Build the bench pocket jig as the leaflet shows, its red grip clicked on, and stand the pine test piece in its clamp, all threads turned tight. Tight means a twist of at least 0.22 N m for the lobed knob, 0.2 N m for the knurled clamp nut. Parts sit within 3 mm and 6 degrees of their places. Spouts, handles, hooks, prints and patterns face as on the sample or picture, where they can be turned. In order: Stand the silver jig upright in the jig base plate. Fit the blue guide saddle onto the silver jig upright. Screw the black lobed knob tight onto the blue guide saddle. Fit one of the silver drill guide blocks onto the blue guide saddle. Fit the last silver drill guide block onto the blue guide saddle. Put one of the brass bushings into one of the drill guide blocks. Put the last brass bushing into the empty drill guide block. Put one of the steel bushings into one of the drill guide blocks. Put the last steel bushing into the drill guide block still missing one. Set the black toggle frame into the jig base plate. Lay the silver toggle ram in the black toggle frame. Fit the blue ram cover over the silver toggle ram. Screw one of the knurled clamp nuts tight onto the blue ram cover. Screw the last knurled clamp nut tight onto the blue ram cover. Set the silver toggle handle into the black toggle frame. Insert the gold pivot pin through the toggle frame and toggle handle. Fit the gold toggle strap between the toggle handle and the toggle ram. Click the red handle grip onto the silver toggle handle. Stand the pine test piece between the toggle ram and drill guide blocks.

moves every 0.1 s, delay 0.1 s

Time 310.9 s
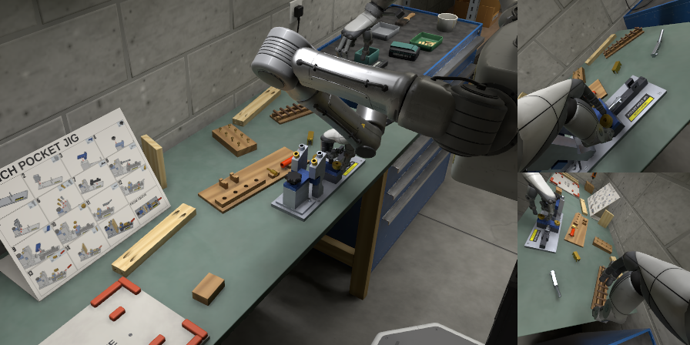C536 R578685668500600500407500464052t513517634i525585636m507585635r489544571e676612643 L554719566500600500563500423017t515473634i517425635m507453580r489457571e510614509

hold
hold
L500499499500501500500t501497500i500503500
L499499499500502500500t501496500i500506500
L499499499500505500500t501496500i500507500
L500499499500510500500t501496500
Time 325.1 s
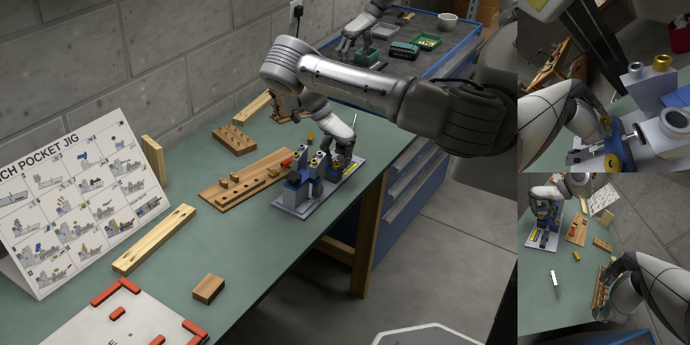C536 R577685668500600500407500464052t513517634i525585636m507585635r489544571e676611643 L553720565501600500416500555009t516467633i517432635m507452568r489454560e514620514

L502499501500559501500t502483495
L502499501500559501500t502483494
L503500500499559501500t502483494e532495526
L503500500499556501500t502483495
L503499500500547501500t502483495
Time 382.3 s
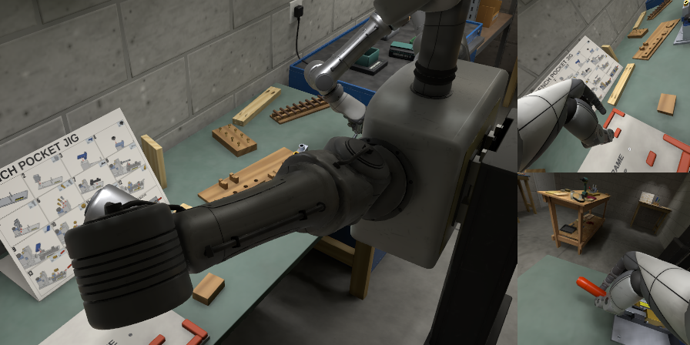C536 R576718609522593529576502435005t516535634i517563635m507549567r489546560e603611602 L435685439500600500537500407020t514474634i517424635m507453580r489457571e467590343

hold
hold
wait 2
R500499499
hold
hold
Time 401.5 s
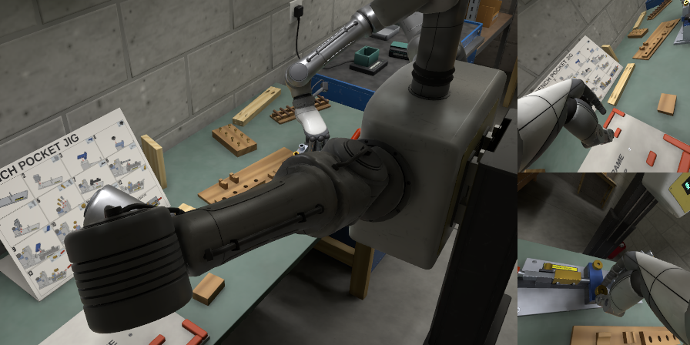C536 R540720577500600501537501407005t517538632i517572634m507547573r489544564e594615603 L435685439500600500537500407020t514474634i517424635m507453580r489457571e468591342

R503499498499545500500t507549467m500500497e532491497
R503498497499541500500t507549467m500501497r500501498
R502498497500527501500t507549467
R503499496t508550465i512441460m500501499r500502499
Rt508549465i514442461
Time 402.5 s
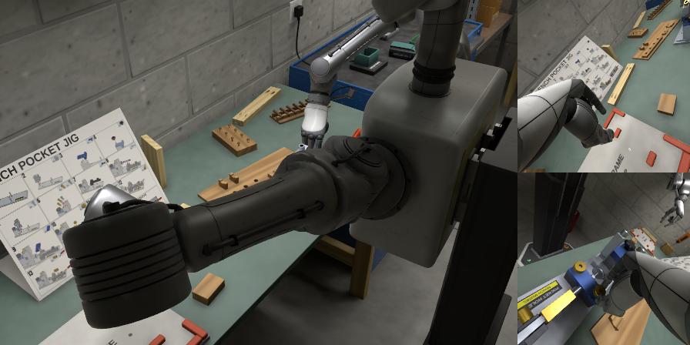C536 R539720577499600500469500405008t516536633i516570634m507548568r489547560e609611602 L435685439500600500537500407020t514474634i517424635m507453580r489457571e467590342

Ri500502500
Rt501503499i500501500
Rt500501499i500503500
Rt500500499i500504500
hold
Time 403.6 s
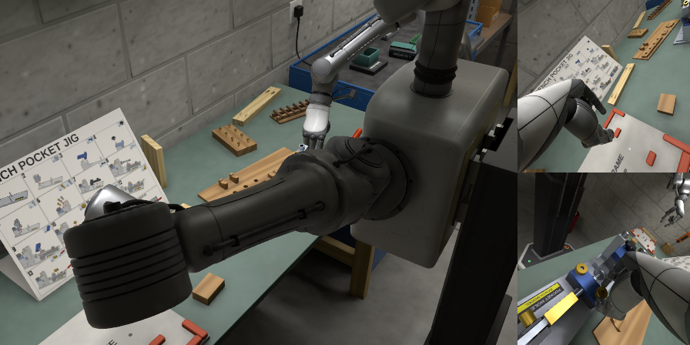C536 R540720576500600500468500405013t516533631i516574634m507548568r489547561e609611601 L435685439500600500537500407020t514474634i517424635m507453580r489457571e467590343

R502484498t498492503i500502501m500500507r500500507
R506485495500502500500t499497501m500500502r500500503
R512489491500504500500m500500502
R522494483500507500500m500500502
R529498478499510500500m500500502
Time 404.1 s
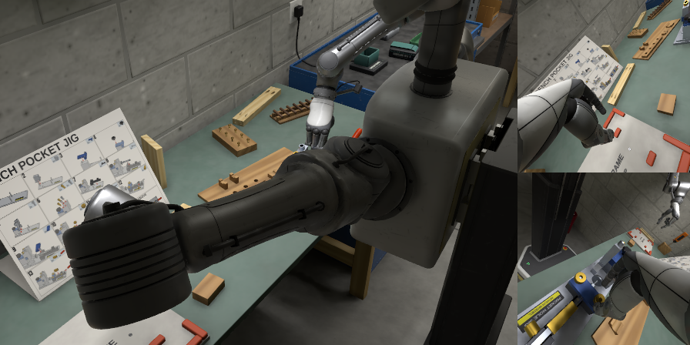C536 R543714575500600500466500406022t514524634i516577635m507547578r489544571e614607600 L435685439500600500537500407020t514474634i517424635m507453580r489457571e467590343

R527499479499509500500e523491492
R520499484500506500500e515492494
R510499492500503500500
hold
hold
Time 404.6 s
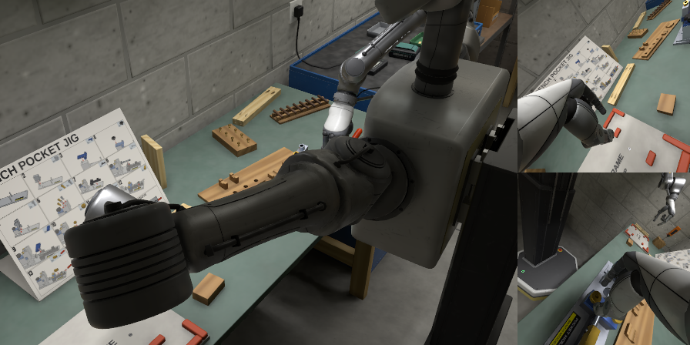C536 R554713566500600500454500411021t514524634i516577635m507547580r489544571e625603596 L435685439500600500537500407020t514474634i517424635m507453580r489457571e467590343

hold
R501506499t500502500i500498500
R500512499t501507499i501494499
R500514499t500501500i500499500
R500513500
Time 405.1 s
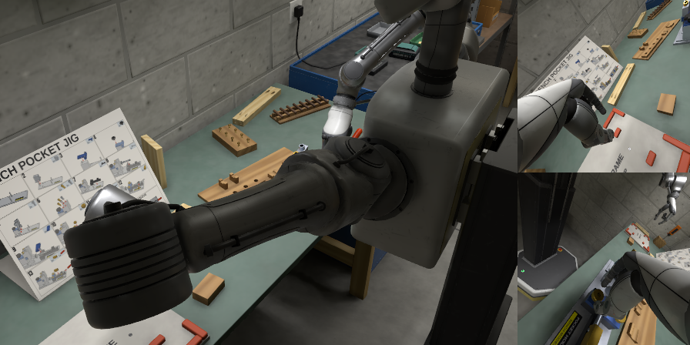C536 R553716566500600500454500411018t515527634i516575635m507547580r489544571e624604597 L435685439500600500537500407020t514474634i517424635m507453580r489457571e467590343

R501508500i500501500
Rt500499500
hold
hold
Rt500502500
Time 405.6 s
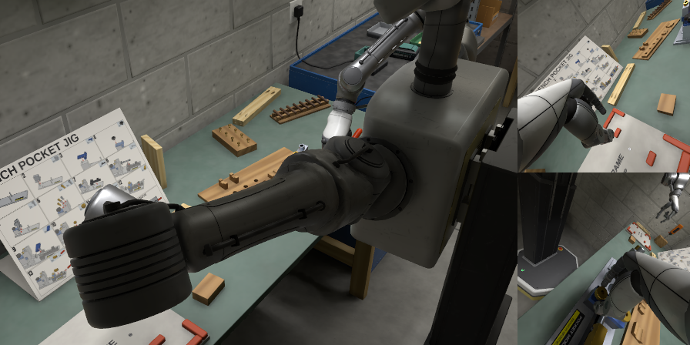C536 R553720566500600500454500411019t515526634i517575635m507547580r489544571e622606598 L435685439500600500537500407020t514474634i517424635m507453580r489457571e467590343

R500499499t501506500i499497500
Rt501509500i499493500
Rt501505500i500491500
Rt500499500i500496500
Rt501512496i502490497m500500499
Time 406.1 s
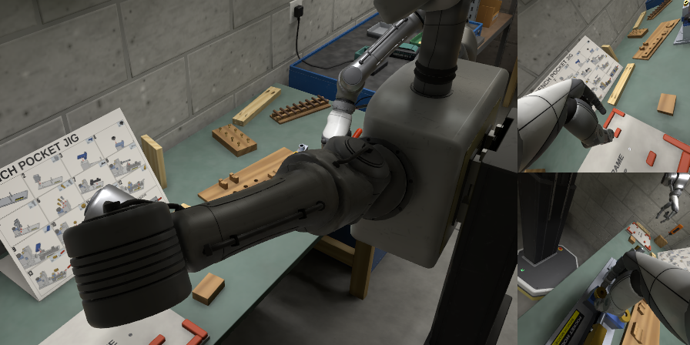C536 R553720566500600500454500411012t515531635i516570636m507547580r489544571e622606598 L435685439500600500537500407020t514474634i517424635m507453580r489457571e467590343

Rt504537484i506468485m500500497r500500498
Rt508554467i511451468m500500496r500500497
Rt510557462i512448462r500500497
R502499499500503500500t510556462i512448462m500500497r500500497
R503499497500515500500t509554464m500500497r500500497
R503499496501528500500t508551466m500500497r500500497
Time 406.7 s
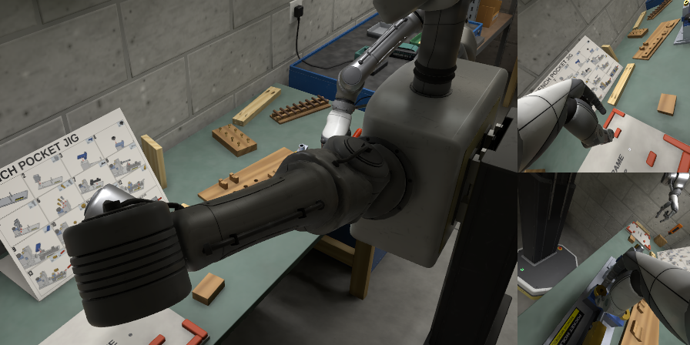C536 R553720567500600500453500412005t517538632i516571634m507547576r489544567e622606598 L435685439500600500537500407020t514474634i517424635m507453580r489457571e467590343

R503498495500531500500t508550466i513444462m500500497r500501497
R502498494499526500500t507548467m500500497r500501497
R502498493499522500500t508550464i512445465m500500497r500501497
R504498489499520500500t508548466i512449467m500500497
R505497488499521501500t508547466m500501498r500501498
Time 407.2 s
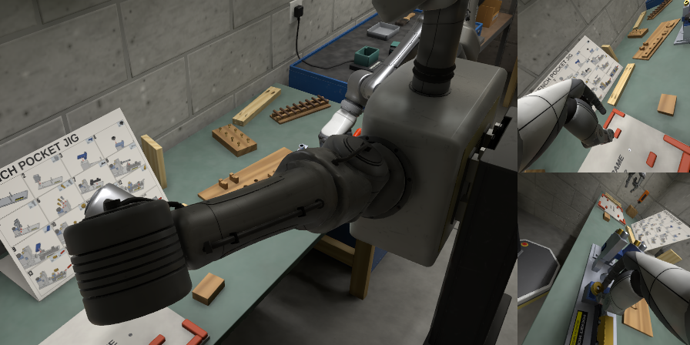C536 R552720569501600501419501442000t517542631i517567632m507547571r489545562e631606595 L435685440500600500537500407020t514474634i517424635m507453580r489457571e467590343

R506497483498521501500t507543468i511456469
R506496481499521501500t506540471i509462474m500502499r500502499
R504498481499522501500t505537476i507468480e516519494
R503498481498520502500t504533479i506471483
R502499481497512502500t498486503i498512505m499498513r500497511
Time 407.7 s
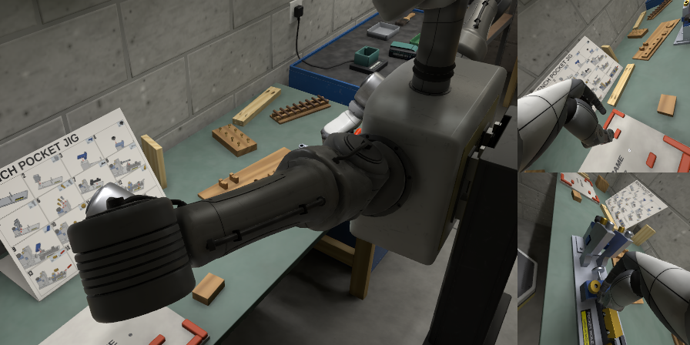C536 R553720571501600503404502473000t518548631i519555630m507548568r489547560e643614590 L435685440500600500537500407020t514474634i517424635m507453580r489457571e468590342

Ri498510505
Rt497486503
Rt498495499i501493498m500501502
Rt500507497i502486496m500500499r500500499
Rt500504499i500496499r500500499
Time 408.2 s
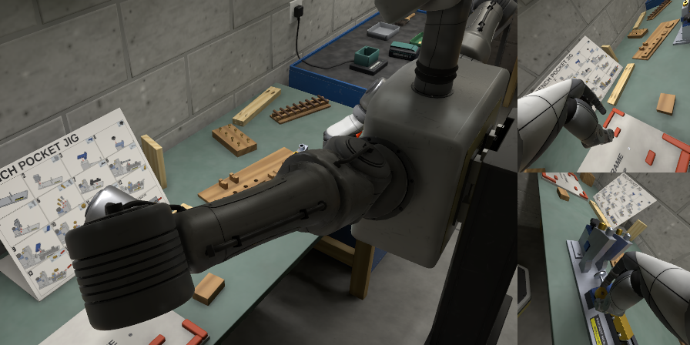C536 R553719565499600501401500487011t515531634i516569636m507547580r489544571e645617589 L435685438500600500537500407020t514474634i517424635m507453580r489457571e467590342

Rt500502501i500501500
Rt500501501i500502500
Ri500502500
Rt500499500i500502500
Rt499497500i499503500
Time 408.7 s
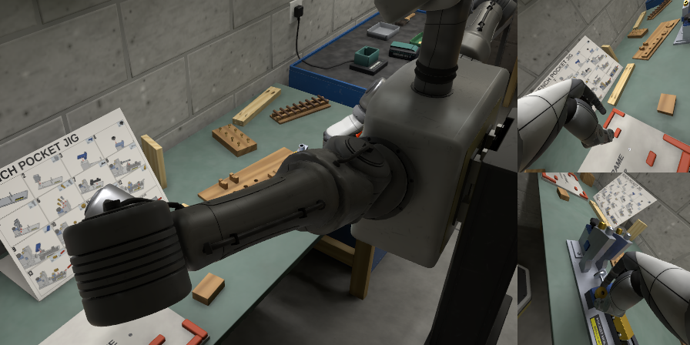C536 R553720566500600500401500487011t515532634i516571636m507547579r489544570e645617589 L435685439500600500537500407020t514474634i517424635m507453580r489457571e467590343

Ri499503500
Rt499497500
Rt499496500i500504500m500500501r500500501
Rt499495500
Ri500502499
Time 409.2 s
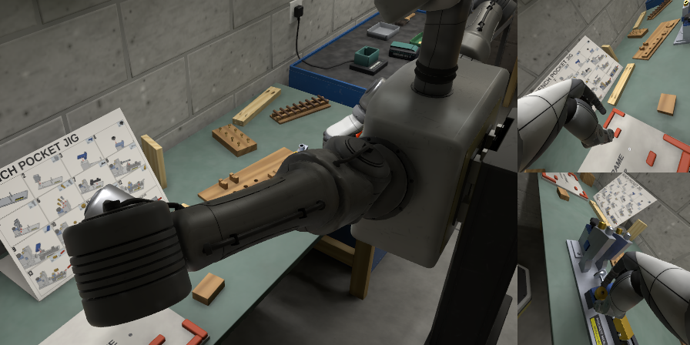C536 R553720566500600500401500487017t515527634i516574636m507547579r489544570e645617589 L435685439500600500537500407020t514474634i517424635m507453580r489457571e467590343

Rt500499499
hold
Rt500501500
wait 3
R501491499
R500482500
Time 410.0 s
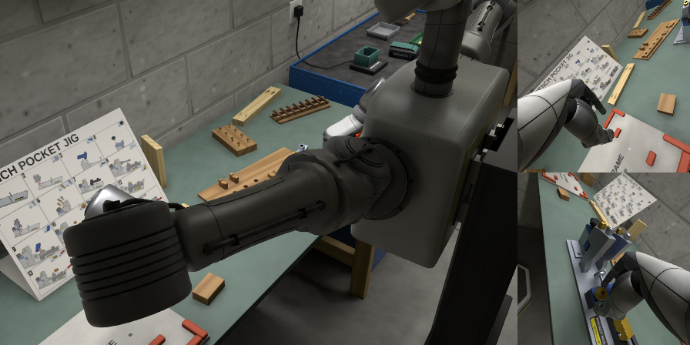C536 R553719566500600500401500487020t514525634i516576635m507547580r489544571e645617589 L435685439500600500537500407020t514474634i517424635m507453580r489457571e467590343

R493480505500499500500
R484482511500498500500
R471482519500496500500
R461481526500494500500
R453480531500494500500
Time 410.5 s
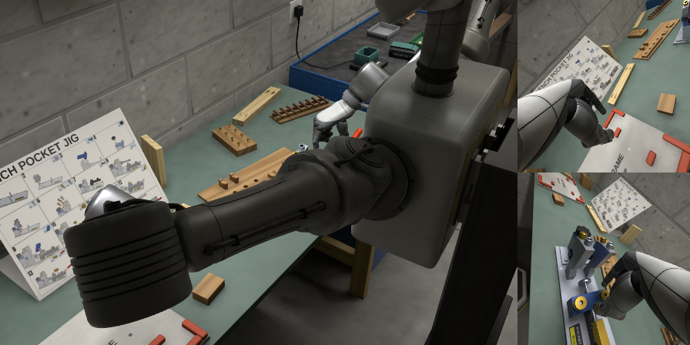C536 R544710572500600500401500483020t514525634i516576635m507547580r489544571e641610591 L435685439500600500537500407020t514474634i517424635m507453580r489457571e467590343

R449478532500493500500
R446477530501493500500
R443478526501493500500
R440480521501493500500
R438483517501493500500
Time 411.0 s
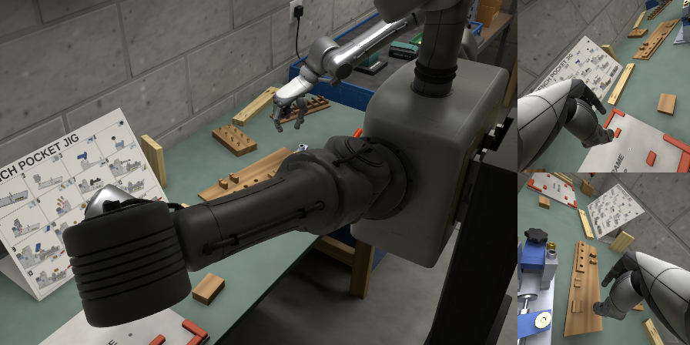C536 R516700588500600500404500471020t514525634i516576635m507547580r489544571e621610599 L435685439500600500537500407020t514474634i517424635m507453580r489457571e467590343

R437486512500493500500e439509510
R436488507500493500500e436510506
R435490502501493501500e435513502
R435493498501493501500e436514497
R435494494501493501500
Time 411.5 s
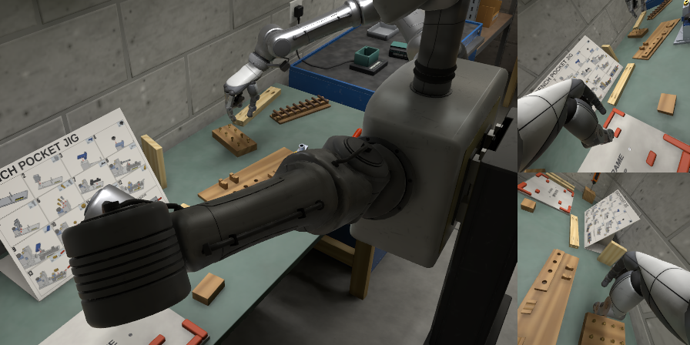C536 R482694592500600499409500458020t514525634i516576635m507547580r489544571e590615603 L435685439500600500537500407020t514474634i517424635m507453580r489457571e467590343

R436496489501493501500
R437499483501493501500
R438500478501494501500
R441502473501494501500e434513471
R444504469501493500500
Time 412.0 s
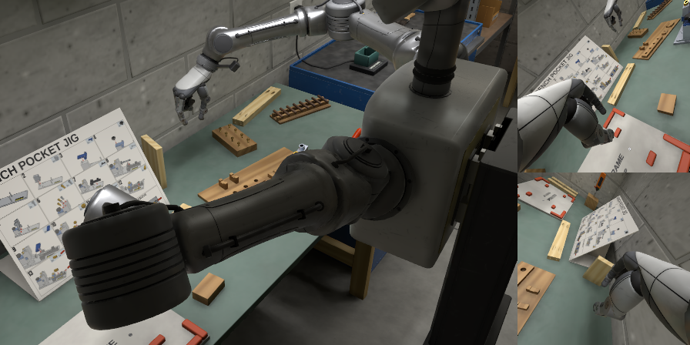C536 R448693584500600499416500446020t514525634i516576635m507547580r489544571e556623596 L435685439500600500537500407020t514474634i517424635m507453580r489457571e467590342

R448504469501494501500
R453505471501495501500
R466504479501496501500
R479502487
R492501495501499501500
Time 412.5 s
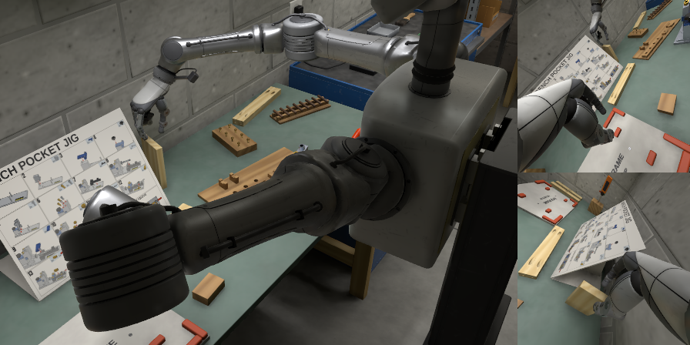C536 R423695570501600500422500438020t514525634i516576635m507547580r489544571e528629576 L434686438500600500537500407020t514474634i517424635m507453580r489457571e467590342

hold
hold
hold
hold
hold
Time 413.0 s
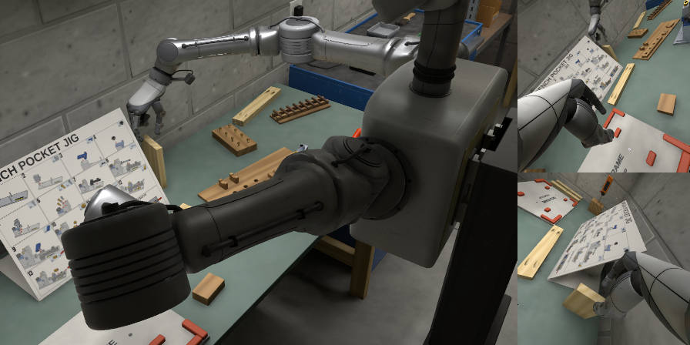C536 R422695569500600500422500437020t514525634i516576635m507547580r489544571e525630573 L435685439500600500537500407020t514474634i517424635m507453580r489457571e467590342

hold
R504499500
hold
hold
hold
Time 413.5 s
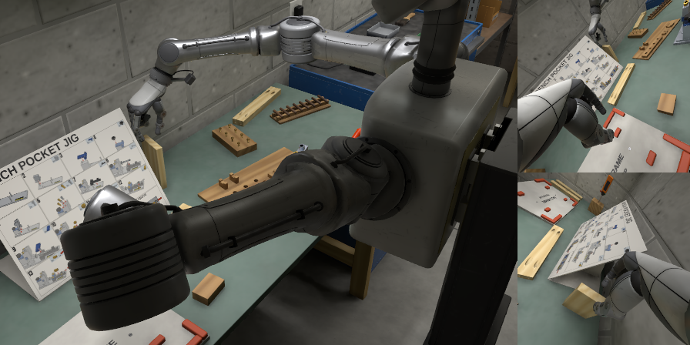C536 R422695569500600501422500438020t514525634i516576635m507547580r489544571e526630574 L435685439500600500537500407020t514474634i517424635m507453580r489457571e467590342

hold
R502506500499501500500
R502514500
R502518500e493509491
R502515500
R502508499
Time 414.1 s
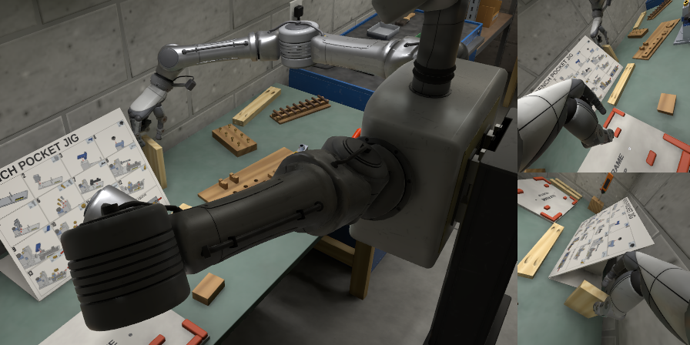C536 R422701569500600499421500438020t514525634i516576635m507547580r489544571e525632573 L435685439500600500537500407020t514474634i517424635m507453580r489457571e467590342

hold
hold
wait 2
Rt501504500i500497500
Rt501505500i500496500
Rt501505500i500496500
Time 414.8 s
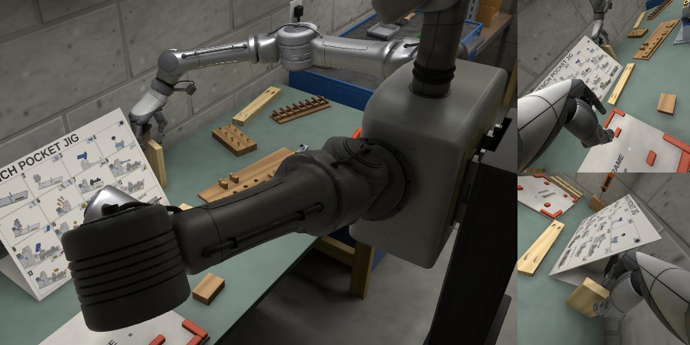C536 R422703569500600500421500438019t515526634i516576635m507547580r489544571e525633572 L435685439500600500537500407020t514474634i517424635m507453580r489457571e467590342

Rt501504500i500495500
Rt501504500i500495500
Rt501504500i500495500
Rt500504500i500495500
Rt501504500i501495500
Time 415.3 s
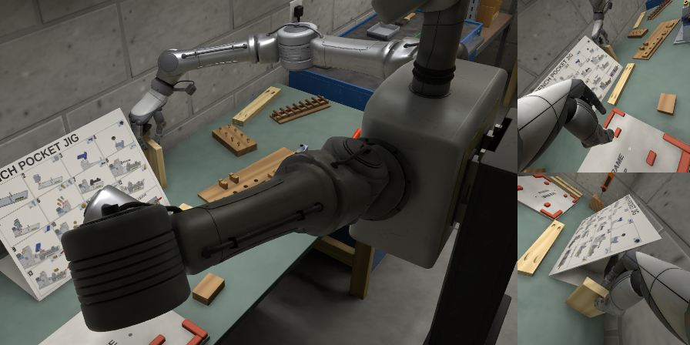C536 R422703569500600500421500438008t516533634i517569635m507547580r489544571e525633572 L435685439500600500537500407020t514474634i517424635m507453580r489457571e467590342

Rt500500499i500499500
Rt501507498i501492498m500500499r500500499
Rt501515495i502485495m500500497r500500497
Rt502520494i503481493m500500496
R502495500t502519494r500500497
